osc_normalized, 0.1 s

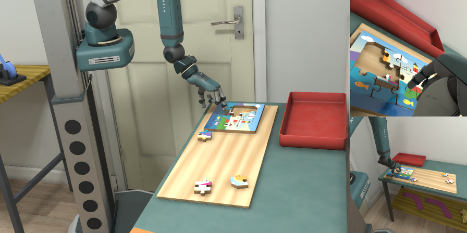R 429 -205 53, 11 6 -99, 77 -64 5, 46, tips 15 5 124, 15 89 126, 6 43 74. Camera 304 -1659 699, -1 91 -42, 99 -4 -10

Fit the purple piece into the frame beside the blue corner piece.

[-0.046, -0.143, 0.001, 0.035, -0.072, -0.162, 0.03, 0.000, 0.000, 0.000, 0.000, 0.000, 0.000, 0.000, 0.000, 0.000]
